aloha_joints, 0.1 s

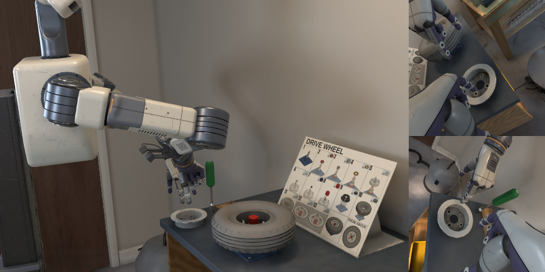R joints 75 8 -110 100 40 -49 44, 425 124 975, 11 -12 -99, 40 92 -6, 61, tips 15 -5 124, 15 98 125, 6 44 75, -10 40 66, -22 39 59. L joints 58 70 -97 101 104 -35 -62, 406 303 918, -2 8 -100, -25 96 8, 61, tips 15 5 124, 16 -98 125, 7 -43 74, -10 -40 66, -21 -39 60. Torso joints 880. Base. Camera 85 -1429 1562, 24 94 -24, 96 -26 -6
[1.009, 1.223, -1.700, 1.765, 1.814, -0.604, -1.091, 0.63, 0.015, 0.005, 0.124, 0.016, -0.098, 0.125, 0.007, -0.043, 0.074, -0.010, -0.040, 0.066, -0.021, -0.039, 0.060, 1.311, 0.145, -1.927, 1.746, 0.695, -0.856, 0.763, 0.63, 0.015, -0.005, 0.124, 0.015, 0.098, 0.125, 0.006, 0.044, 0.075, -0.010, 0.040, 0.066, -0.022, 0.039, 0.059, 0.880, 0.000, 0.000, 0.000]

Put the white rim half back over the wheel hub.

[1.009, 1.223, -1.700, 1.765, 1.814, -0.603, -1.090, 0.62, 0.015, 0.005, 0.124, 0.016, -0.098, 0.125, 0.007, -0.043, 0.074, -0.010, -0.041, 0.066, -0.021, -0.039, 0.060, 1.238, 0.091, -1.970, 1.654, 0.622, -0.834, 0.761, 0.63, 0.015, -0.005, 0.125, 0.015, 0.098, 0.126, 0.006, 0.044, 0.075, -0.010, 0.040, 0.066, -0.021, 0.039, 0.059, 0.880, 0.000, 0.000, 0.000]
